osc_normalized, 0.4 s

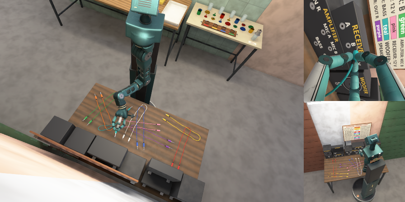R 468 -97 239, 96 -11 -26, 10 -75 66, 8, tips 0 -13 151, 9 5 151, -12 7 151. Base. Camera 804 85 1374, -48 3 -88, -14 98 11

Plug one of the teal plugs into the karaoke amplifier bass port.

[-0.013, -0.058, 0.431, -0.114, -0.382, 0.188, 1.00, 0.000, -0.006, 0.006, 0.006, 0.006, 0.006, -0.006, 0.006, 0.006, 0.000, 0.000, 0.000]
